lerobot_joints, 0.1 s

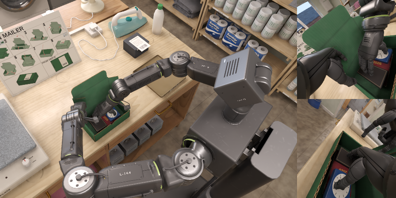R joints 74 4 -97 69 78 -43 -2, 520 140 898, -1 -4 -100, 35 94 -4, 81, tips 13 -8 103, 18 89 104, 3 90 105, -11 90 102, -24 88 86. L joints 92 58 -110 96 100 -26 -7, 568 214 975, 4 -17 -98, -78 60 -14, 41, tips 12 -3 105, 14 -76 105, 5 -37 62, -8 -34 55, -18 -33 50. Torso joints 775. Base. Camera 49 502 1945, 31 -47 -83, -76 -65 9
{"right_j1.pos": 74.1, "right_j2.pos": 3.7, "right_j3.pos": -96.5, "right_j4.pos": 69.4, "right_j5.pos": 78.3, "right_j6.pos": -42.7, "right_j7.pos": -2.2, "right_grip.pos": 100, "right_thumb_x.pos": 13.0, "right_thumb_y.pos": -8.0, "right_thumb_z.pos": 103.0, "right_index_x.pos": 17.6, "right_index_y.pos": 89.1, "right_index_z.pos": 104.1, "right_middle_x.pos": 3.1, "right_middle_y.pos": 90.3, "right_middle_z.pos": 105.3, "right_ring_x.pos": -10.5, "right_ring_y.pos": 90.0, "right_ring_z.pos": 101.9, "right_little_x.pos": -23.6, "right_little_y.pos": 87.9, "right_little_z.pos": 85.7, "left_j1.pos": 91.6, "left_j2.pos": 58.1, "left_j3.pos": -110.3, "left_j4.pos": 95.6, "left_j5.pos": 100.4, "left_j6.pos": -26.4, "left_j7.pos": -6.6, "left_grip.pos": 50, "left_thumb_x.pos": 12.4, "left_thumb_y.pos": -3.1, "left_thumb_z.pos": 104.7, "left_index_x.pos": 14.2, "left_index_y.pos": -76.0, "left_index_z.pos": 105.4, "left_middle_x.pos": 5.3, "left_middle_y.pos": -36.6, "left_middle_z.pos": 62.2, "left_ring_x.pos": -8.1, "left_ring_y.pos": -34.1, "left_ring_z.pos": 55.4, "left_little_x.pos": -17.6, "left_little_y.pos": -32.9, "left_little_z.pos": 50.2, "t1.pos": 774.8, "forward.pos": 0.0, "left.pos": 0.0, "turn_left.pos": 0.0}

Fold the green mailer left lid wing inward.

{"right_j1.pos": 73.7, "right_j2.pos": 2.8, "right_j3.pos": -96.8, "right_j4.pos": 67.7, "right_j5.pos": 79.1, "right_j6.pos": -43.5, "right_j7.pos": -3.3, "right_grip.pos": 100, "right_thumb_x.pos": 13.1, "right_thumb_y.pos": -6.3, "right_thumb_z.pos": 103.4, "right_index_x.pos": 17.5, "right_index_y.pos": 89.5, "right_index_z.pos": 104.7, "right_middle_x.pos": 2.5, "right_middle_y.pos": 89.8, "right_middle_z.pos": 106.3, "right_ring_x.pos": -10.4, "right_ring_y.pos": 89.6, "right_ring_z.pos": 102.6, "right_little_x.pos": -23.4, "right_little_y.pos": 87.5, "right_little_z.pos": 86.4, "left_j1.pos": 91.4, "left_j2.pos": 57.9, "left_j3.pos": -110.1, "left_j4.pos": 95.1, "left_j5.pos": 100.9, "left_j6.pos": -26.6, "left_j7.pos": -7.2, "left_grip.pos": 52, "left_thumb_x.pos": 12.4, "left_thumb_y.pos": -3.2, "left_thumb_z.pos": 104.7, "left_index_x.pos": 11.8, "left_index_y.pos": -78.5, "left_index_z.pos": 104.9, "left_middle_x.pos": 5.3, "left_middle_y.pos": -36.7, "left_middle_z.pos": 62.7, "left_ring_x.pos": -8.1, "left_ring_y.pos": -33.7, "left_ring_z.pos": 55.4, "left_little_x.pos": -17.3, "left_little_y.pos": -32.9, "left_little_z.pos": 50.4, "t1.pos": 774.4, "forward.pos": 0.1, "left.pos": 0.1, "turn_left.pos": 0.0}
